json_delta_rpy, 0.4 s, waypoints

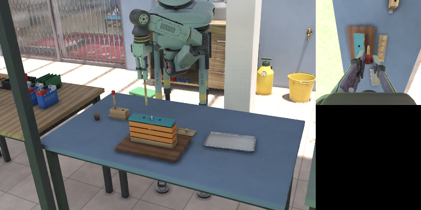R 717 -57 329, -1 0 -100, -97 23 1, 18. Base. Camera 2087 331 826, -88 -22 -42, -21 98 -6

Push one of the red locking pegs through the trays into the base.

{"arm": {"position": {"x": 61.5, "y": 56.3, "z": -10.0}, "rotation": {"roll": 0.4, "pitch": -0.5, "yaw": 0.1}, "grip": 0.11}, "base": {"forward": -0.1, "left": -0.2, "turn_left": 0.0}}
